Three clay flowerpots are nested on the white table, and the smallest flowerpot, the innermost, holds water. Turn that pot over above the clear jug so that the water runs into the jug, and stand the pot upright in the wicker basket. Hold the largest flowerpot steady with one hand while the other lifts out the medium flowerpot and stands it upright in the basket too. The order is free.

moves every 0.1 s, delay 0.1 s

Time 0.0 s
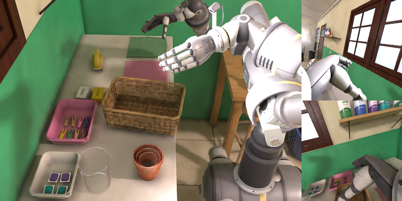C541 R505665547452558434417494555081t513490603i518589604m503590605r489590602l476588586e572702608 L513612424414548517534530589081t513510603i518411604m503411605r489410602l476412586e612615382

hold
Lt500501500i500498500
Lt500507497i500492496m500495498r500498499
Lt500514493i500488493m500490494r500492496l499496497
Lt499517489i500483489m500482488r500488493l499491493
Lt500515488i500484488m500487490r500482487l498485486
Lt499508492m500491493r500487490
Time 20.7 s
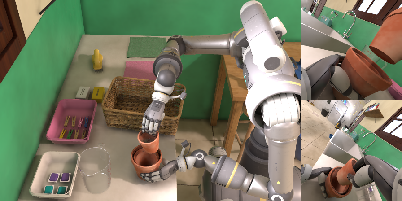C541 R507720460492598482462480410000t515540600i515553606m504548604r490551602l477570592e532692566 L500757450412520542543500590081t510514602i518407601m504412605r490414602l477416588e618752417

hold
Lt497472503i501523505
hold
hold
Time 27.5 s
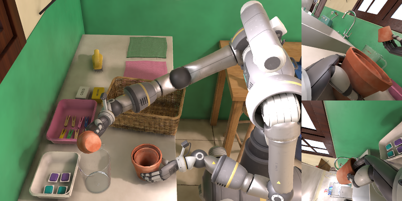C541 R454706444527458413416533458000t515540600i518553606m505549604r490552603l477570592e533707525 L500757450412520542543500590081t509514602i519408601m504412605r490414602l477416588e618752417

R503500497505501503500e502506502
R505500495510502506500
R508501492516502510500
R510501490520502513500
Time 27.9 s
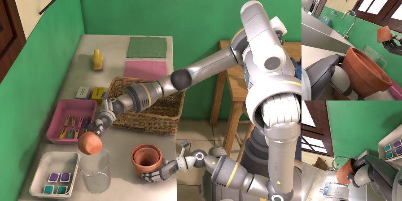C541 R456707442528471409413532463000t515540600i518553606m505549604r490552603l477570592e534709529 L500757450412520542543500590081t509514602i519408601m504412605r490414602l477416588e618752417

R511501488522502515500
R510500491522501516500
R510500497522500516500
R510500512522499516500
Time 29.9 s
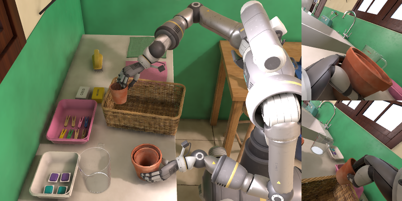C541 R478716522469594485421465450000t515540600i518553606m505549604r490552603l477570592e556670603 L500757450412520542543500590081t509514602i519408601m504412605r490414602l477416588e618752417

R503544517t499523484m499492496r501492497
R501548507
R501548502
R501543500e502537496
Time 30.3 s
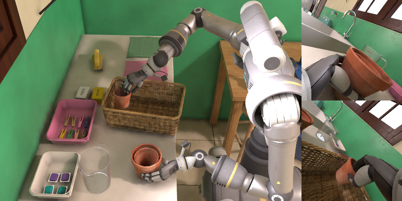C541 R480734531464593492423465447000t515539600i518553606m504549604r491552603l477570592e561679606 L500757450412520542543500590081t509514602i519408601m504412605r490414602l477416588e618753417

R500536500r500494498e505538496
R500527501e506530496
R500519500e505522496
R500513499e504516497
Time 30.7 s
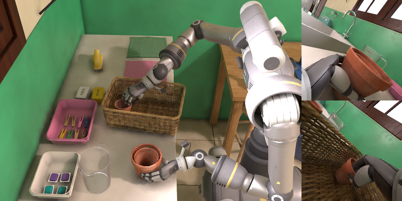C541 R480752531464593492423465447000t515539600i518553606m503549604r490552603l477570592e563696604 L500757450412521542543500590081t509514602i519408601m504412605r490414602l477416588e618752417

R500508500e503511498
Re502506499
R500504501
R500504501
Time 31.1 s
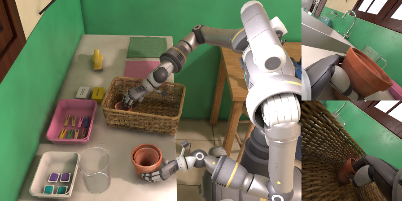C541 R480754531463593491423465447000t515540600i518553606m503549604r490552603l477570592e564699604 L500757450412520542543500590081t509514602i519408601m504412605r490414602l477416588e618752417

hold
Rt500522486
R499504501t499511494i499490497m500496498r500497499
Rt500499500i500501500m500499500r500500501
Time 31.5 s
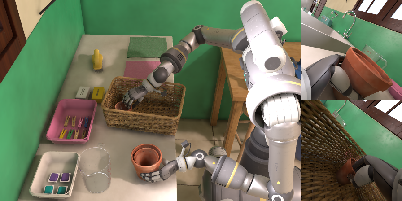C541 R480754531463593491423464447000t515540600i518553606m503549604r490552603l477570592e564699604 L500757450412520542543500590081t509514602i519408601m504412605r490414602l477416588e618752417

R498504500m500501500r500501500l500501500e501505498
R498503500t500499500r500501500e501507498
R499502500t499499500i501500500m500501500r500501499l500501500e500504499 Lt498476503i499527505m500517501
R498501500t499498501i500501500m500501500r500502500l500502500
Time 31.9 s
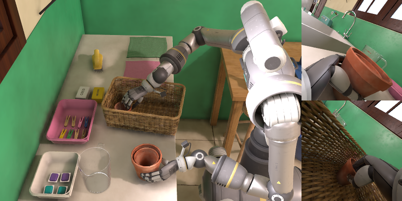C541 R479754530463593491423465447002t516538600i518555606m503550604r490554604l477571592e564701603 L500757450412520542543500590081t509514602i519408601m504412605r490414602l477416588e618752417

Rt499493501i500505499m500505500r500505499l500505499
R498500500t498487503i500505499m500507500r500505499l500503500
R499497499i500502499m500504500r500503499l500504499
R500493499t498492503m500503501
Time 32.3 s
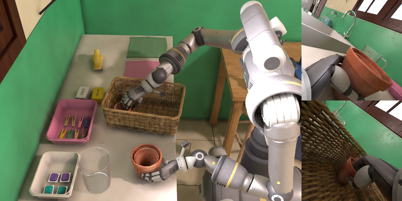C541 R478754530464593491423465447016t514530602i518559605m503556604r490558602l477576592e563701603 L500757450412520542543500590081t509514602i519408601m505412606r490414602l477416588e618753417

R500486500t499492502i500501500m500504501r499502500l500505498
R500478500i500502500
R500468500t499494500i500503500m500505500r499503500l500505498
R500459500t500496500i500503500r500503500
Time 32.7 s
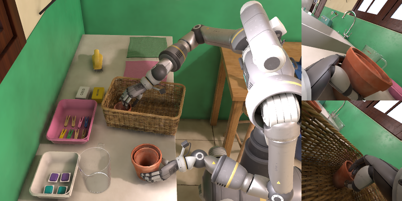C541 R478748530464593491423465447026t513521604i518560605m503559605r490560602l477579590e563697604 L500757450412520542543500590081t509514602i519408601m505412606r490414602l477416588e618753417

R502457496500498499500t500496500m500503500
R505461490501497498500
R509473478501494496500t500496500i500503500m500503500r500503500l500503499
R514486465501489494500m500503500
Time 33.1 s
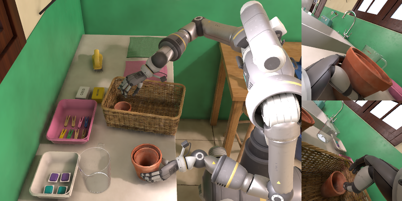C541 R479730528465593491424466445034t513517604i518562605m503563605r490563602l477582589e562688606 L500757450412520542543500590081t509514602i519408601m505412606r490414602l477416588e618753417

R517495457501487493500t500496500i500504500m500504500r500504500l500503498
R518498454501487492500t500499500i500502500r500502500
R518499453501486492500t500496500i500503500m500503500r500503500l499503498e475491478
R518499453501486492500t500498500l499502499
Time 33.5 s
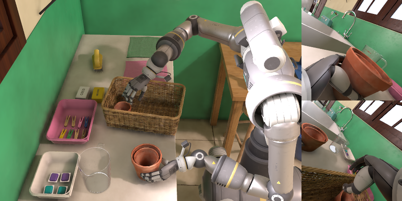C541 R487727510477597487432475431041t513513604i518566605m503567605r490566602l477583588e553684599 L500757450412520542543500590081t509514602i519408601m505412606r490414602l477416588e618753417

R518498454501486492500t500496500i500503500m500503500r500504500l499505497
R519499454500486492500i500501500r500502500l500503498
R518499453500487492500t500496500i500503500m500503500r500503500l500504498
R518499453501487492500t500498500i500501500m500501500r500501500
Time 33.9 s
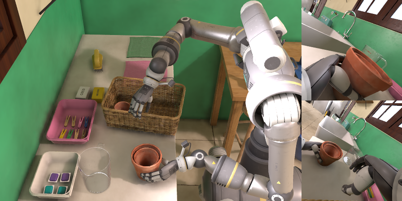C541 R495726489492599485446483418047t513510604i518569605m503570605r490570602l477585588e542681587 L500757450412520542543500590081t509514602i519408601m504412606r490414602l477416588e618752417

R517503457501488493500t500497500i500504500m500503500r500503500
R515509463501491495500t500496500i500504500m500503500r500504500
R513516469
R511522473500499499500
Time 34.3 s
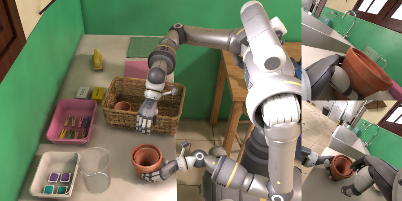C541 R503728470505599487460490409053t512507604i518572605m503573605r490573602l477588586e533682572 L500757450412521542543500590081t509514602i519408601m505412606r490414602l477416588e618752417

R509525480
R506526486e498513488
R503523493e499510493
R501517497l500499500
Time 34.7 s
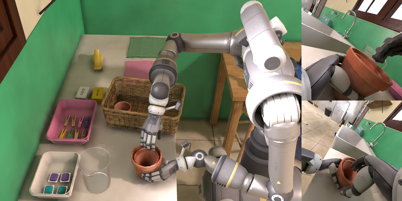C541 R507738461506599487460490409057t512505604i518574605m503574605r490575602l477588586e531688564 L500757450412521542543500590081t509514602i519408601m505412606r490414602l477416588e618752417

R501518501l500499501
R501526502l500498501
R501529504
R502524504l500498501
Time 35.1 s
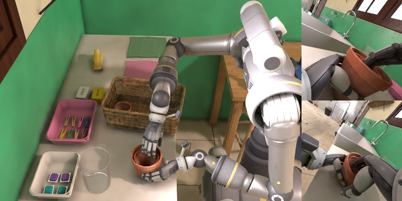C541 R508748460506599487460490409057t512504604i518574605m503574605r490575602l477587586e531693563 L500757450412521542543500590081t509514602i519408601m505412606r490414602l477416588e618753417

R502517504l500498501 Lt497476503m499516500r501507501
R502511504l500497502
R502507505i500498500
R503507507i500497500
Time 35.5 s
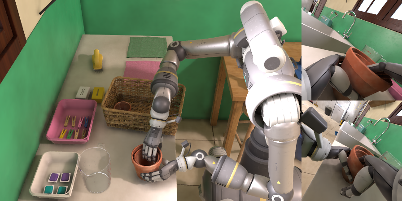C541 R508755462505599486461489409059t512504604i518577605m503574605r490575602l477585587e533697564 L500757450412520542543500590081t508514601i519408601m504412606r490414602l477416588e618752417

R504507509
R504506510i500494501l499496502
R504506509i501492501
Ri501490501l499495503 Lt502476504i497524504r499508501
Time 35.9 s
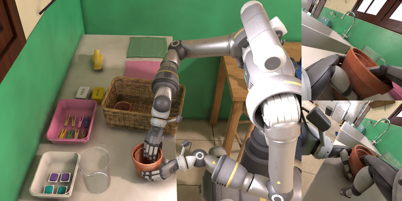C541 R509756464504599486461489408061t512504604i517581604m503574605r490575602l477586587e533697565 L500756451412520542543501590081t506515601i521409602m505413606r491414602l477416588e618753417

Ri502487501 Lt503476504
Ri502486501 Lt504476504
Ri502485501l498493503
R502505507i502484501 Lt505476504
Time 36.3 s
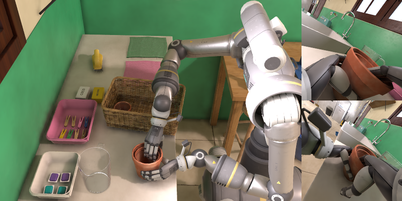C541 R509755464504599486462489408061t512504604i516581604m503574605r490575602l478585588e533697566 L500756451412520542544502590081t506515601i521410602m505413605r491415602l477416588e618753417

R503502508i502483501l498494503 Lt506475504i496523504
R503499508i502482501
R503497508i502481501
R503495507499501499500i502480500l497497501 Lt505466504i497517504m499512500r499503501
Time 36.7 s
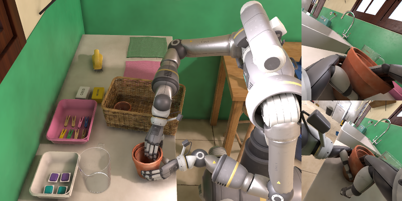C541 R509755465505599487462490408060t512504604i517580605m503574605r490575602l478581589e533697566 L501757451412520543544502590081t509516601i520411602m505414606r491416602l477416588e618753417

R504493507i502479500
R504493506i503478500l497498501
R504493506i503477500 Lr500505501
R504492506i503476499
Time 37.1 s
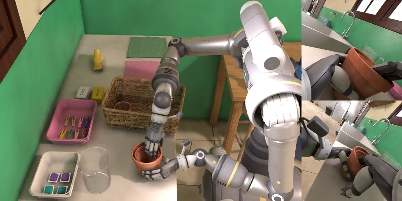C541 R510752466505599487461490409060t512504604i516580605m503574605r490575602l478580590e533695568 L501757452412520543544501590081t511516601i520409602m504414605r490415602l477416588e619753418

R504492506i503475499l497500500
R504493506i503474498l496501500
R504493506i502474498
R504492506i502473498l496501499
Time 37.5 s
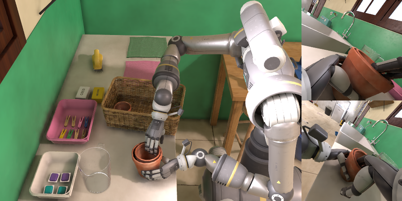C541 R510749467505599487460490409060t512504604i517579605m503574605r490575602l477581590e534694569 L501756452412520543544501590081t511516601i520410603m504414605r490416603l477416588e619753418

R505491506i502471497
R505491506
R505492506i502470497l497501499
R504493505i502470496
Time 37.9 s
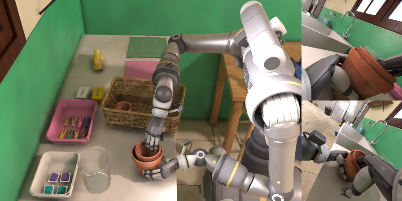C541 R510746468505599487460490409060t512504604i517578605m503574605r490575602l477581589e534692570 L501756452412520543544502590081t509516601i520410603m505414605r490416603l477416588e619753418

R504492504i502470496l497502499
R504492504
R504492504
R504494503l497502499
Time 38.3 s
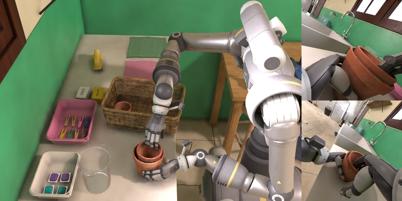C541 R510743468505599486460489409057t512504604i518573605m503574605r490575602l477582589e534690572 L501757451412520543544502590081t507515601i520410603m505414605r490416603l477416588e619752417

hold
Ri500478496
Ri500479496l498502499
Ri500479497
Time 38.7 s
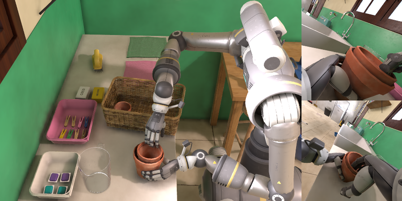C541 R510741469505599486460489409056t512504604i519570605m503574605r490575602l476582589e534690572 L501757451412520543544502590081t507515601i520410603m505414605r490415603l477416588e619752417

R504502501i500480497
R504506501i500481497l498502499
R503510500
R502515500i500482498l499501499
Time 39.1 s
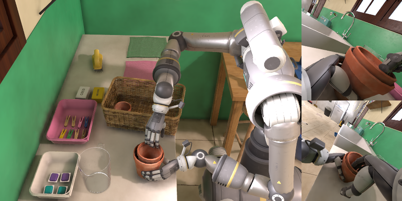C541 R510742468505599486460489409056t512504604i519570605m503574605r490575602l476583588e534690572 L501757451412520542544502590081t507515601i519410602m505414605r490415603l477416588e619752417

R502515499i500483498
R503514498i500484498l499500499
R502515496 Lt505467504m499513500r500504501
R500517493i501487499
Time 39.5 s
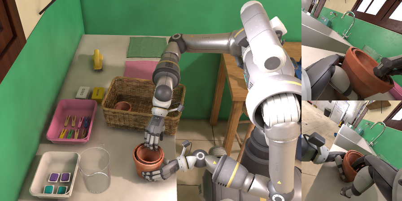C541 R510745467504599484460487409055t512504604i518569605m503574605r490575602l476582589e534692571 L501757451412520543544501590081t509514601i519409602m504414605r490415603l477416588e619752417

R499522492i501490500 Lt503469503i499520504
R499527491i500496501l500501499
R501533494i500502503l501501500
R502531496i500503503l501500500 Lt502470503m500514500
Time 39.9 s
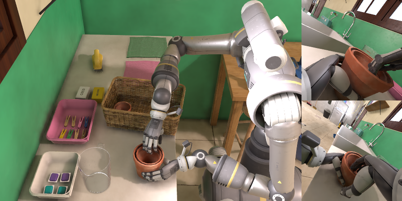C541 R508748463504598483460486409051t512504604i518561603m503574605r490575602l476581589e533695567 L501757451412520542543501590081t509513602i518408602m504413605r490414603l477416588e619752417

R504534501i501509504
R505536505i500514505l500498501 Lt500471503i500521505m500515501
R506537508i500519505
R507537511i500522505l500497501
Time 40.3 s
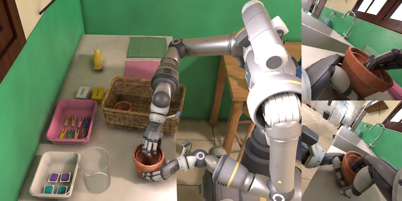C541 R507748461503598480461483410048t512504604i518556601m503574605r490575602l477581589e533696566 L501757450412520542543501590081t509512602i518408602m504413605r490414603l477416588e618752417

R497502497500500500500t500503500i500516505m500497500r500497500l500495502 L497502499t499471503i500522505m500515500
Ri500513505l500495501
R496496493l500495501 Lt494471503i500523505
R501497501502500500500i500497500
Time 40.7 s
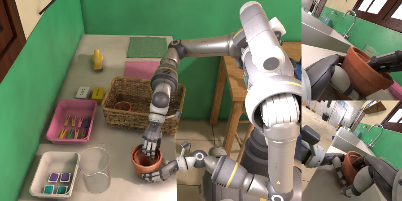C541 R507750461504597478460481410055t513506604i518575606m503572605r490573602l477576591e533698567 L500758450412521542543500590081t512513602i519407602m504413605r490414603l477416588e618753417

Ri500496499 Lt493470503r501505501
R500502499503500499500t500497500i500499499m500503500r500503500l500503500
R502505497507500498500
R502509498508500498500
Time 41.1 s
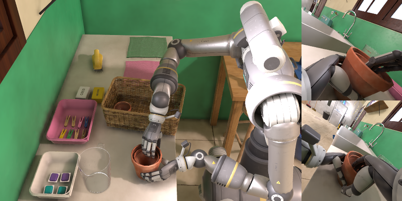C541 R507749461504598481460484410053t513507604i518572606m503572605r490572602l477574592e533696566 L500757450412520542543500590081t508514602i519408602m504413605r490414603l477416588e618753417

R502513500t500499500 Lt495470503m501515500
R502515504
R502513505
R502509506
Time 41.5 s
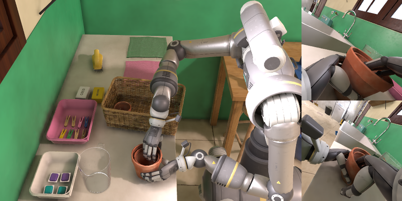C541 R508754461506599487460491409058t512504604i518575605m503574605r490575602l477576591e532697563 L500757450412521542543499590081t508513602i519408602m504413605r490414603l477416588e618753418

R504507509l499500500
R504506511i500497500
R504506511i500495500l498498501
R504506510i500492501l498496501
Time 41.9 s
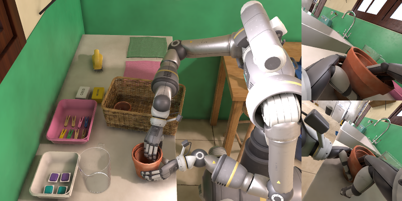C541 R509755464505599487461490408060t512504604i517580605m503574605r490575602l478579590e533697565 L500757451412520542543500590081t505514601i522410602m506413605r491414603l477416588e618753418

Ri501489501l498495502
Ri502487501l497495502 Lt501470504i496519503
Ri502484501l497494502
Ri502483501l497495502 Lt502470504m498514500
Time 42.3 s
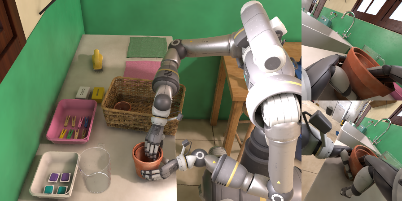C541 R510755465505599487462490408062t512504604i516583604m503574605r490575602l478580590e534697566 L500756451412520542543501590081t504514601i522411603m506413605r491414603l477416588e618753418

R502504507i502481501l498493502
R503501509i502480501l497497501 Lt503470504
R503499510500501499500i502478501l497496502 Li495517503
R503497509i502477501
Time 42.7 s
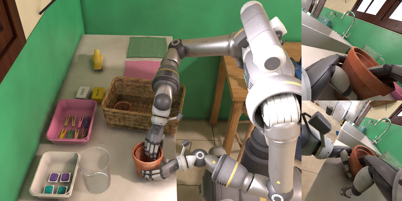C541 R510754465505599488461491408062t512504604i516583604m503574605r490575602l477577591e534697567 L500757451412520543544501590081t506515601i522412603m506414605r491414603l477416588e618753418

R503495508i502474500 Lt506466504i496515503m498512500r499503500
R503494508i503473500l498492503
R504494508i503472499l497491503
R505493508i503471499l497491502 Lt504466504r499504501
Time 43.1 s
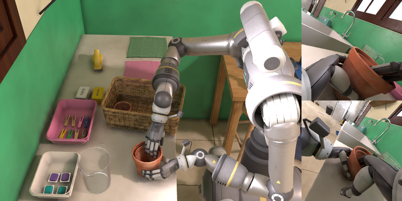C541 R510752467505599488461491408062t512504604i516581604m503575605r490575602l477578591e534695568 L501757452412521543544501590081t510515601i520412603m505414605r491415603l477416588e619753418

R505493508i503471498
R504494508i503470498
R504495507i503469497l496496501
R504494506i503468497
